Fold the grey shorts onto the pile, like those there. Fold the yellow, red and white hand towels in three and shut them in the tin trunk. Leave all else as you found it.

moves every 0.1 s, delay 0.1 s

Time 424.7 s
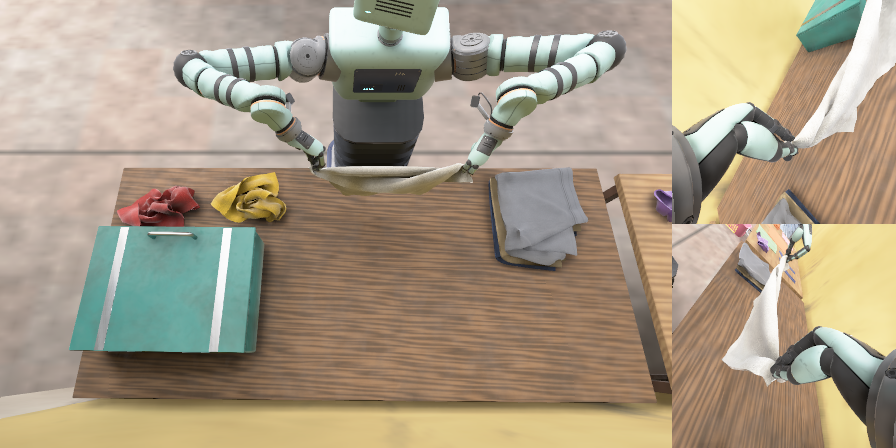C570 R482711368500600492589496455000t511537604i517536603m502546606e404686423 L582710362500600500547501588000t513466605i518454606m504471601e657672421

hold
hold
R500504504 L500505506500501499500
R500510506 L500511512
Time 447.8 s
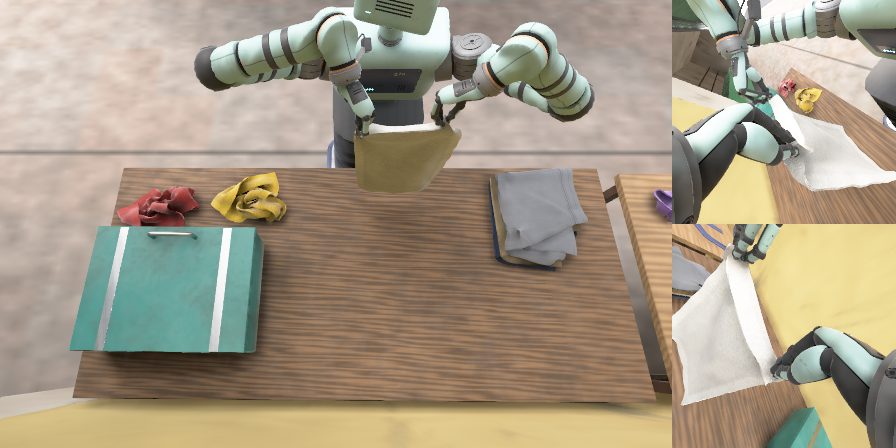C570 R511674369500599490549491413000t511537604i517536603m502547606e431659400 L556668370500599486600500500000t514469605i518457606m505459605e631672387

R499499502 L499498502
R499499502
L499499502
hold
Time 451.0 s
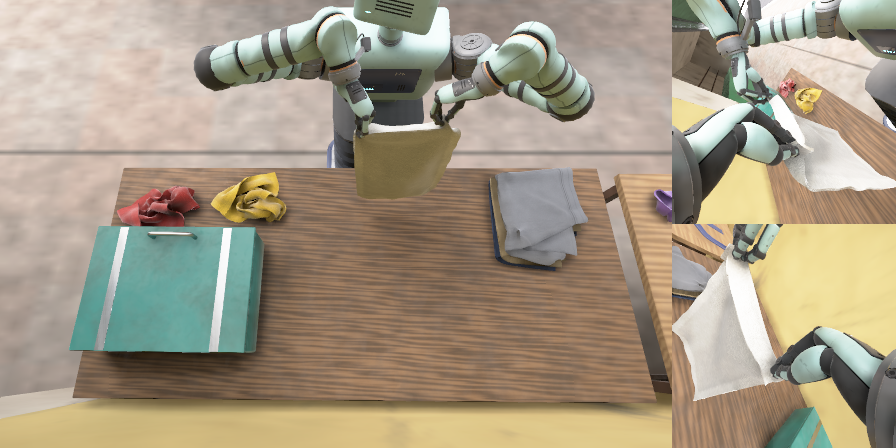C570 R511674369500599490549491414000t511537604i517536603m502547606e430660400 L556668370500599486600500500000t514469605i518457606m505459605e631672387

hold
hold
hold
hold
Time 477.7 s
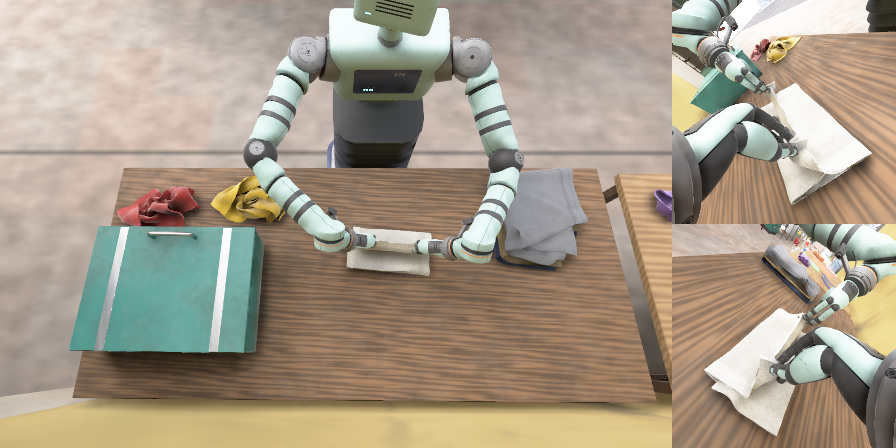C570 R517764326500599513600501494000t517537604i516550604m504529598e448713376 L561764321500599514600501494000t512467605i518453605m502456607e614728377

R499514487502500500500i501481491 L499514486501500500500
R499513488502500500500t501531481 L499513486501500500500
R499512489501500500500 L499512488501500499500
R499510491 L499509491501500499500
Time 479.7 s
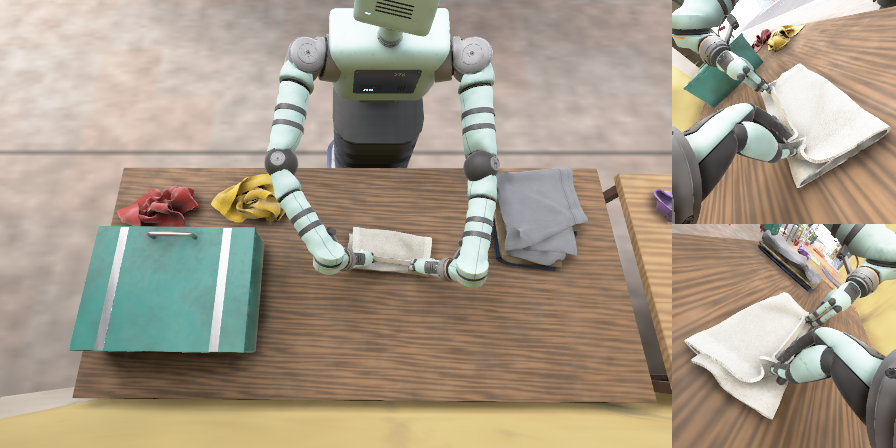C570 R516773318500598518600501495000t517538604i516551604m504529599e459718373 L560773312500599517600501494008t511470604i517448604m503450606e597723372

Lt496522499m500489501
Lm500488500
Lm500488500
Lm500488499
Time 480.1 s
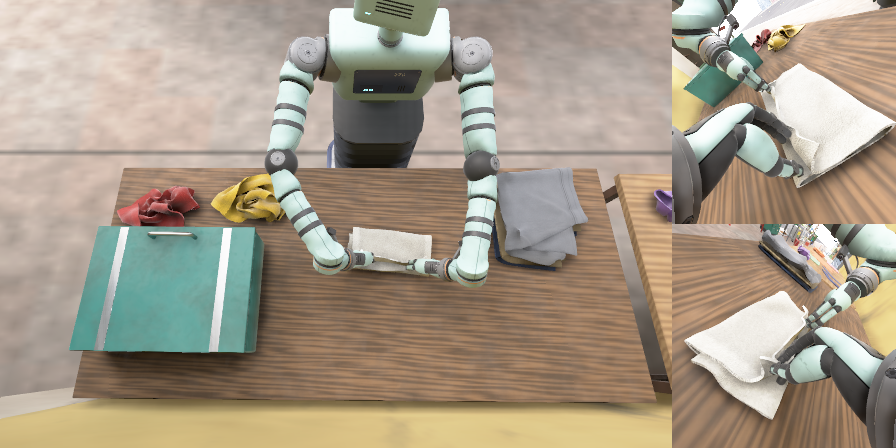C570 R516773318500598518600501495000t517538604i516551604m504529599e459718373 L560773312500599517600501494043t506494605i517440605m504437607e597723372

Lm500487499
Lt500501500m500487499
Lm500489499
hold
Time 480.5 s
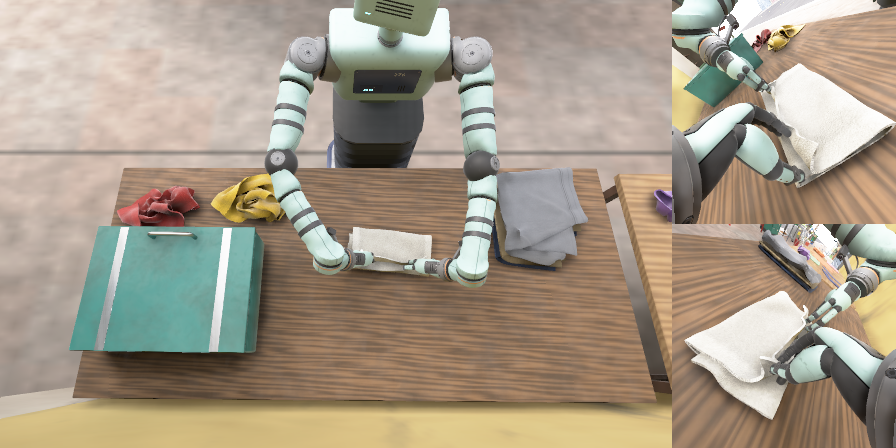C570 R516773318500598518600501495000t517538604i516551604m504529599e459718373 L560773312500599517600501494052t506496604i517440605m504423606e597723372

hold
hold
Rt495500498i502509501m500509502
Rt492482502
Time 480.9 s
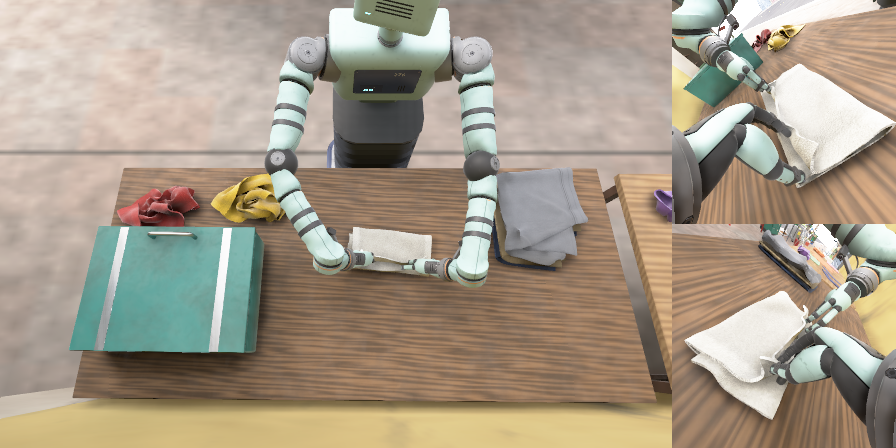C570 R516773318500598518600501495000t517538603i516552604m504530599e459718373 L560773312500599517600501494056t506497604i517440605m504417606e597723372

Rt492478502m500509502
Rt494476502m500512504
Rt494477499m500513505
Rt496483498m500513504
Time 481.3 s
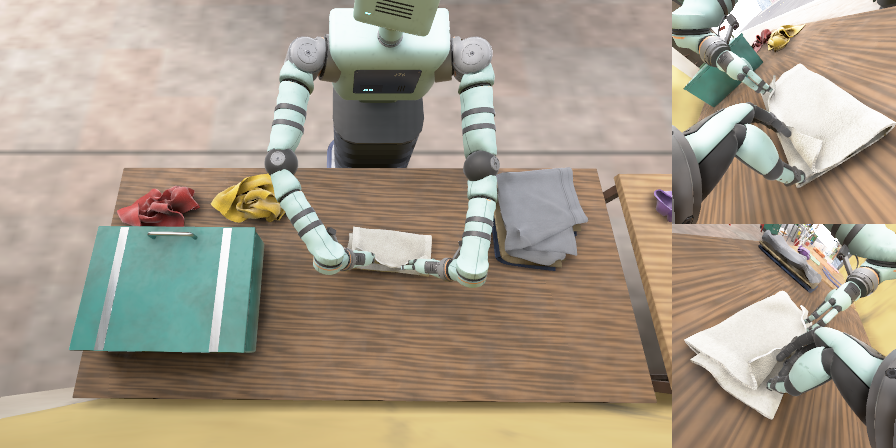C570 R516773318500598518600501495024t509515605i518559605m504544603e459718373 L560773312500599517600501494056t506497604i517440605m504417606e597723372

Rt498488499m500513504
Rm499513502
Rm499513502
Rm500513501
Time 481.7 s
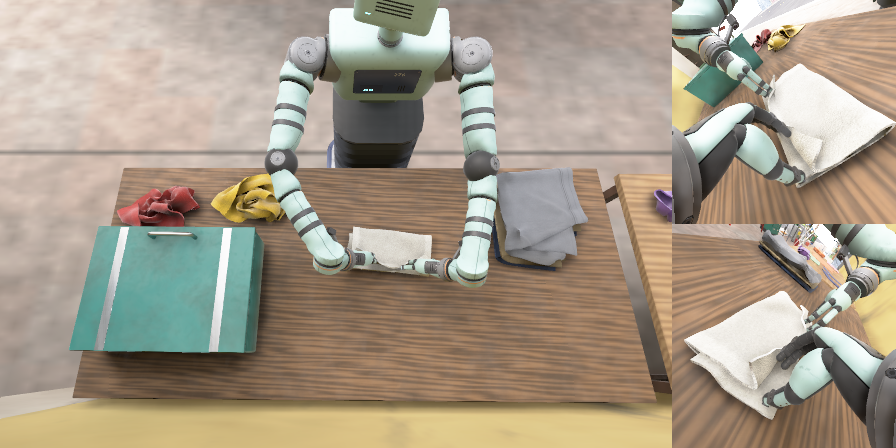C570 R516773318500598518600501495044t507503604i518559605m504560607e459718373 L560773312500599517600501494056t506497604i517440605m504417606e597723372

Rm500513500
Rm500513499
Rm500513499
Rm500511498
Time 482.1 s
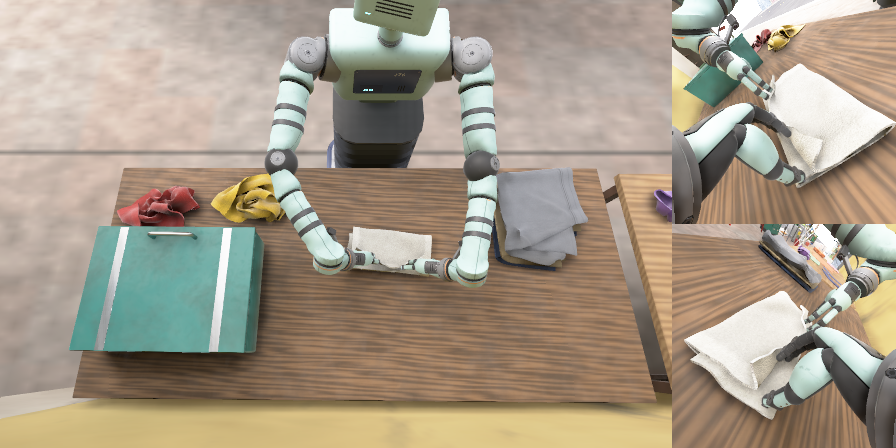C570 R516773318500598518600501495052t507503604i518559605m504576607e459718373 L560773312500599517600501494056t506497604i517440605m504417606e597723372

hold
R500497501499500500500
R500493500497501500500 L500493501498500500500
R500488499495501500500 L500487500496500500500
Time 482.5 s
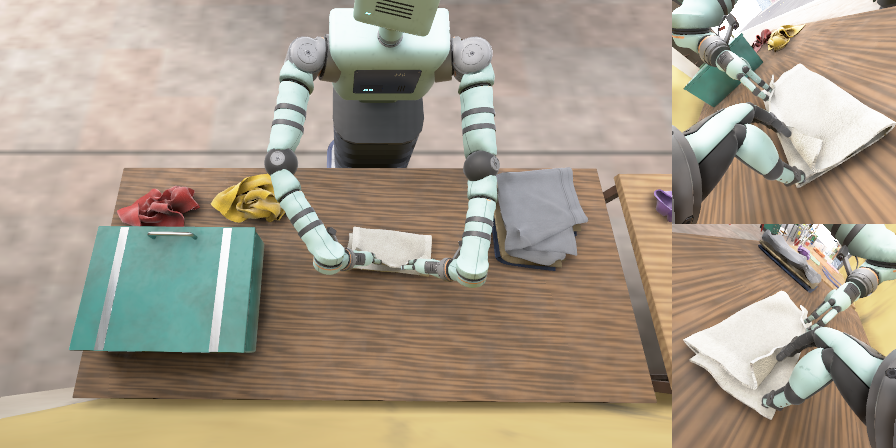C570 R516772318500599516600501494055t507503604i518559605m504583605e458718373 L560773312500599516600501494056t506497604i517440605m504417606e597723372

R500485499494500499500e494491500 L501484500494499500500
R500484499493500499500 L501484500494499500500
R500484498493500500500 L501485499494500500500
R500486498494500500500 L500486499494500500500
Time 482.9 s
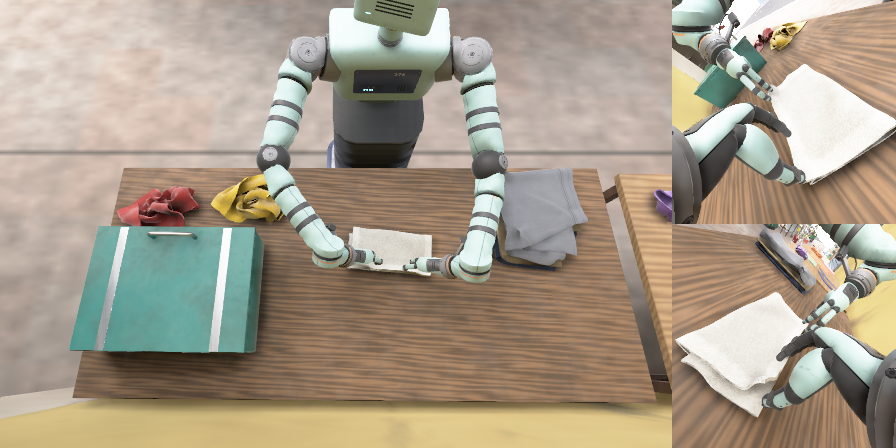C570 R516766316500600506600500494056t507503604i518559605m504583605e454714374 L560767310500600507600500494056t506497604i517440605m504417606e604723373

R500491499 L500491500
hold
hold
hold
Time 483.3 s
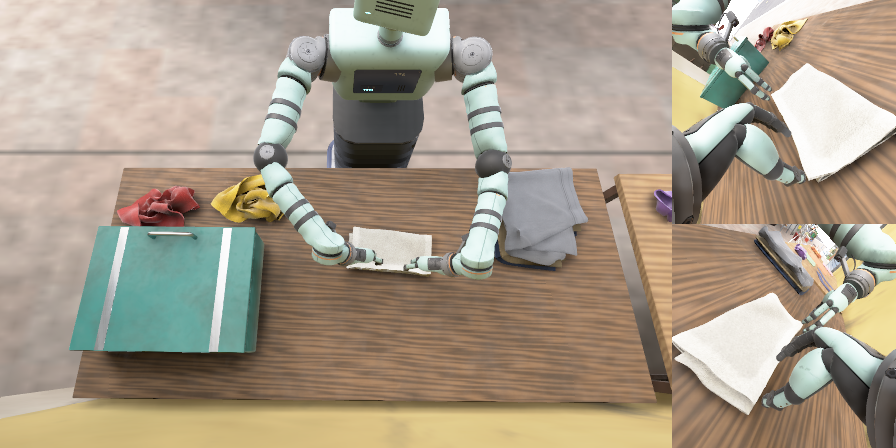C570 R516764315500600503600500494056t507503604i518559605m504583605e453713374 L560765310500600504600500495056t506497604i517440605m504417606e605723373

hold
hold
L500497503
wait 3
R497491504500504500500t506499500i500517500m500494500 L503493505499498500500t507497500i500492500m500505499
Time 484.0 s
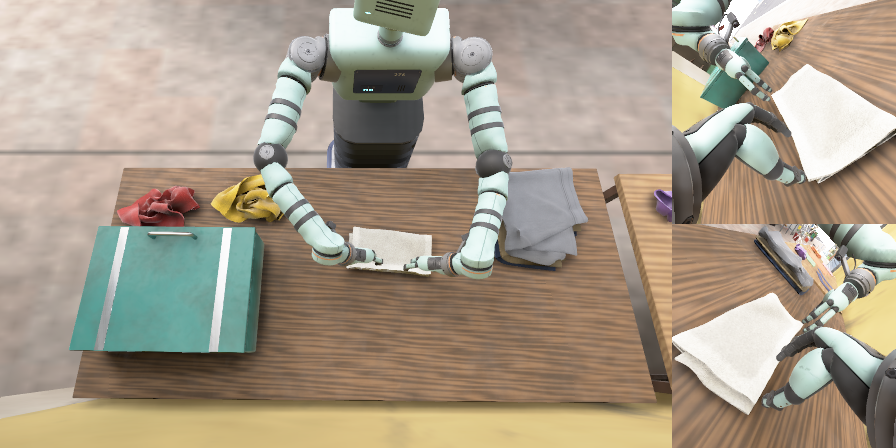C570 R516764315500600503600500494056t507503604i518559605m504583605e453713374 L560764310500600504600500495056t506497604i517440605m504417606e606723373

R495482506499508500500 L506486508498495500500m500510499
R494474509499512500500 L508481510497492501500t505497500i500494500m500511500
R492470512499515501500 L509478512497490501500t502495500m500511500
R491469513499515501500 L510478514497490500500m500505500
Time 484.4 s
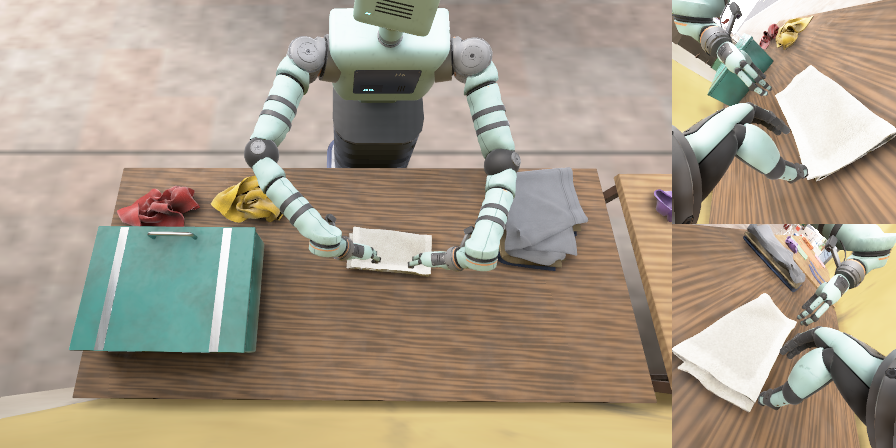C570 R514756318500600502598500479062t512502604i518576605m504577605e443705377 L563759313500600501600500504051t512494604i517433605m504426605e618725377

R491470513499515500500 L510479514497490500500t500499500m500501500
R491472513499515500500e482474511 L509480514498490501500t501493500i500504500m500501500
R491473514500515500500e485472511 L508482514498490501500t500498500i500499500m500502500
R491474515500516500500e486475512 L508483515498490500500t500494500i500503500
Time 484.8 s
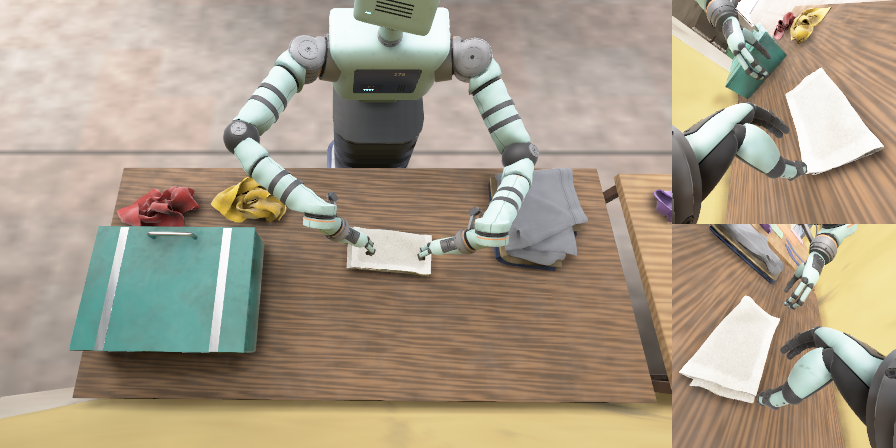C570 R510744323500600500590500457062t513502604i518576605m504577605e434693382 L567750318500600496598501520044t513489604i517434605m504430605e629724383

R491476516500516500500 L508483516500491500500t500501500i500498500
R492476517500515500500 L508484516501492501500
R492477518500515500500 L508485517501492501500
R491477519500516500500 L508485517501492500500
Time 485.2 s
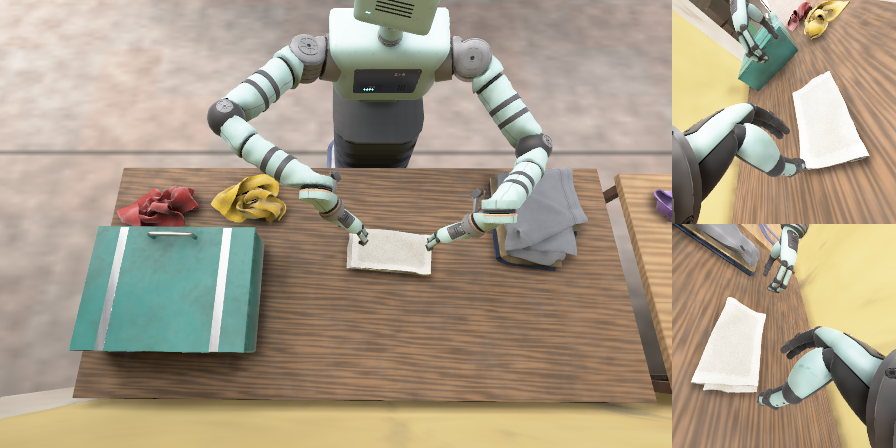C570 R506734330500600499578500437062t513502604i518576605m504577605e428683389 L571744325500600495594502533043t513488604i517433605m504432605e638721388

R491477520501516500500 L508485518501492500500t500501500
R492478521501515500500 L507485519501491500500
R492479522501515500500 L507486519501491500500
R492479523500516500500 L507487520501492501500
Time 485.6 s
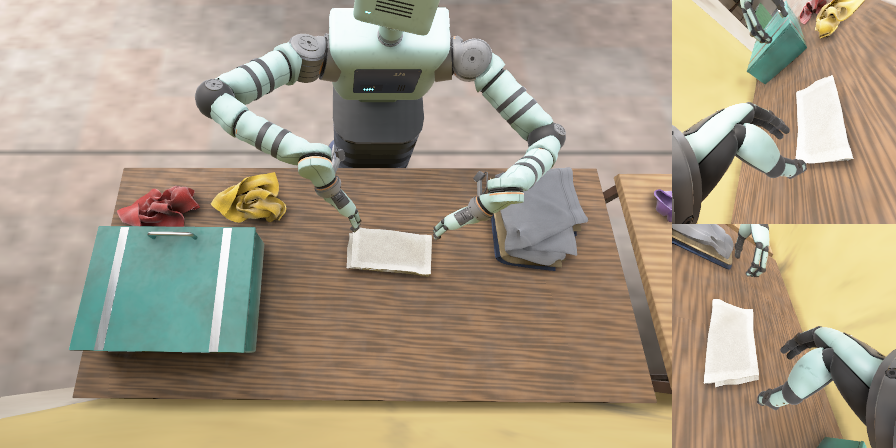C570 R502725339500600499560500420062t513502604i518576605m504577605e424675396 L574738333500600496589501546044t513488604i517433605m504432605e645716393

R492480524500516500500 L507487521502492501500
R491481525501515500500 L507487521502492500500
R491481526501515500500 L507488522501492500500
R491482526500516500500 L506489523501492500500
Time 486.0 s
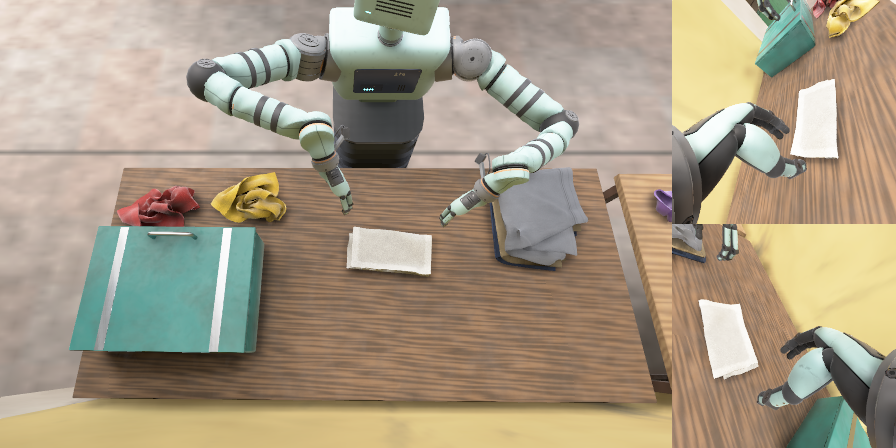C570 R499716349500600499540499408062t513502604i518576605m504577605e421668404 L578732341500600498583501556044t513489604i517433605m504432605e652711399

R492484527500516500500 L506490523501492500500
R492485527501515500500 L506491522501492500500e510491514
R493487525501513501500 L505492521501493501500
R495490520501510501500 L504494517501494501500
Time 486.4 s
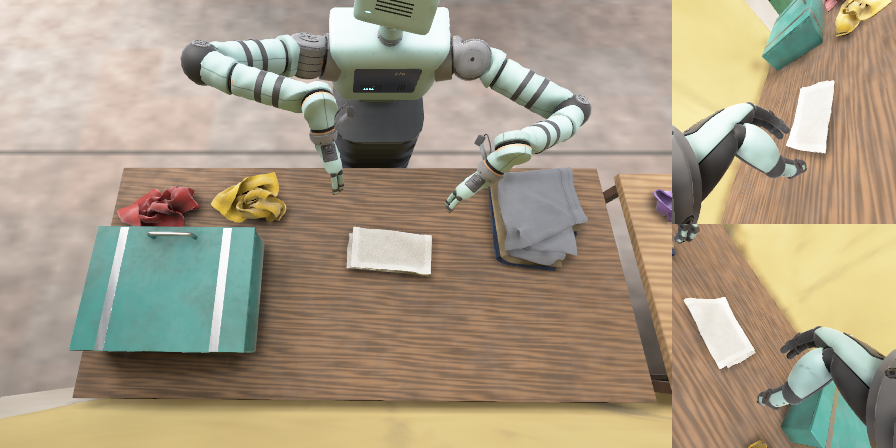C570 R495710361500600499517499402062t513502604i518576605m504577605e420662410 L580729351500600499575501566044t513489604i517433605m504432605e657705407

R496492515501508500500 L503496512501496500500
R498495508 L501498507
R499498503
hold
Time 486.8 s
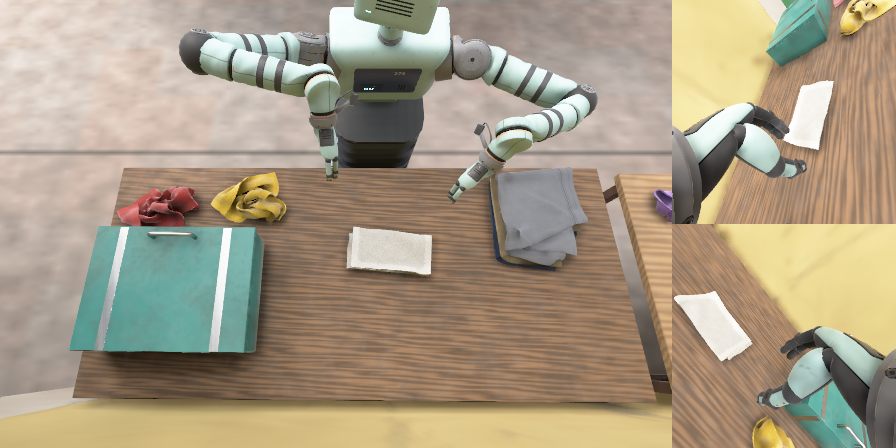C570 R494708366500600500508500400062t513502604i518576605m504577605e420660412 L581728356500600500572501570044t513489604i517433605m504432605e659703409

hold
hold
hold
L500498501
L500498500
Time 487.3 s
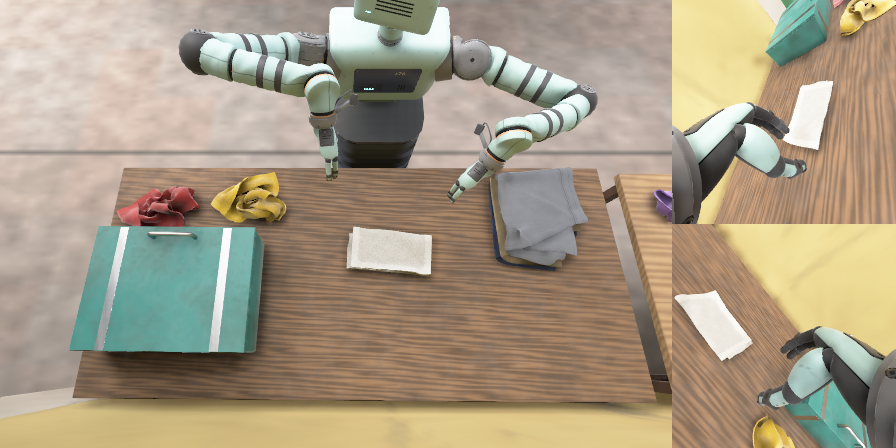C570 R494708366500600500508500400062t513502604i518576605m504577605e420660412 L581728355500600500572500570044t513489604i517433605m504432605e659703409

hold
hold
hold
B500498500
B501491500
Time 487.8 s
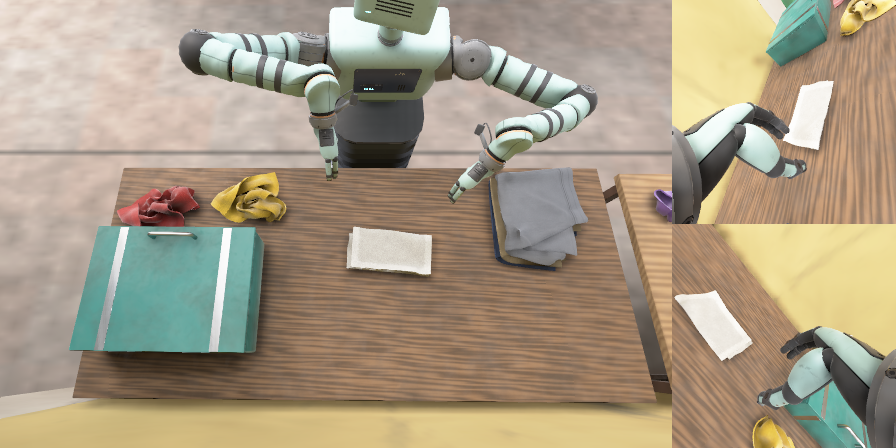C570 R494708366500600500508500400062t513502604i518576605m504577605e420660412 L581728355500600500572500570044t513489604i517433605m504432605e658703409

B502481500
B503472500
B504463500
B505455500
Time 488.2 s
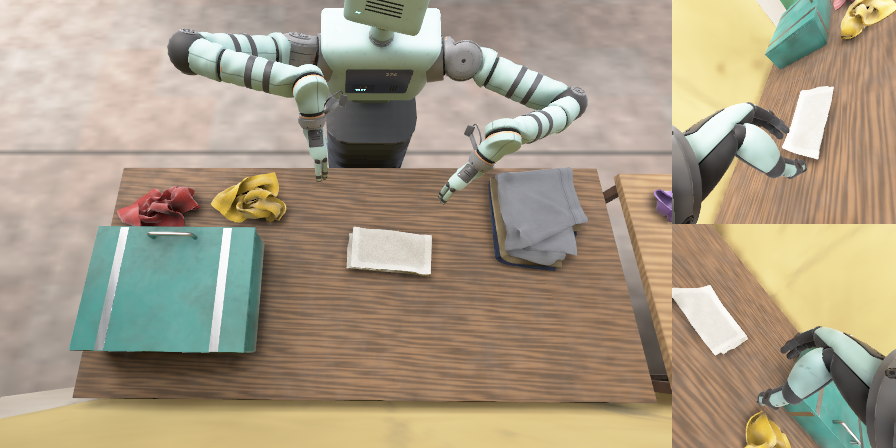C570 R482708364500600500508500400062t513502604i518576605m504577605e408661411 L570728354499600500572500570044t513489604i517433605m504432605e646703407

B505448500
B505442500
B506438501
B507435501
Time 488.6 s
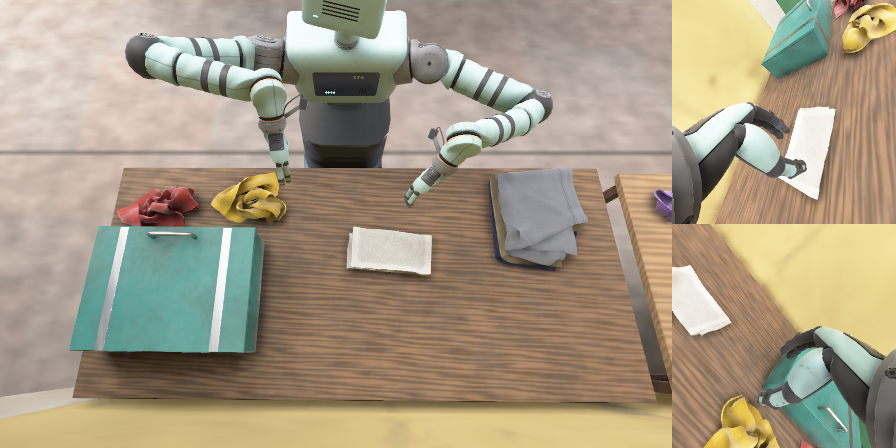C570 R457708362500600500508500400062t513502604i518576605m504577605e383661409 L545728352500600500572500570044t513489604i517433605m504432605e622703405

B507433500
B506433500
B506434500
B506437500
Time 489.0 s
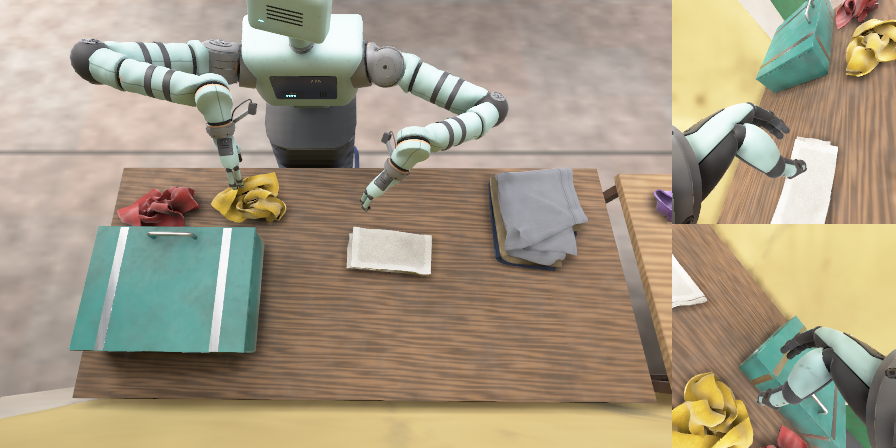C570 R427708359500600500508500400062t513502604i518576605m504577605e354660406 L515728349500600500571500570044t513489604i517433605m504432605e592703403

B506442500
B506448500
B505454500
B504461500
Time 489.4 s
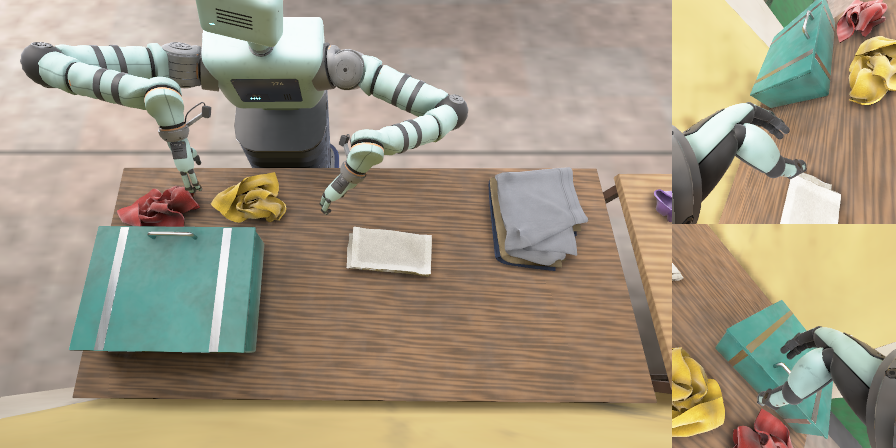C570 R403708357500600500508500400062t513502604i518576605m504577605e330660403 L491728347500600500571500570044t513489604i517433605m504432605e569703401

B503470500
B502480500
B501489500
hold
